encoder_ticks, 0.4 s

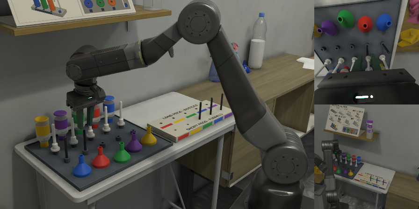R joints -23 42 64 -5 67 35, 654 163 124, 13 -3 -99, 18 98 -1, 26. Torso joints 308. Base. Camera -124 902 641, 51 -76 -39, -82 -57 2
1785,2527,2778,1991,2816,2449,26,308,0,0,2048

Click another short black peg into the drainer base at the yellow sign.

1783,2531,2774,1993,2813,2450,26,308,0,0,2048
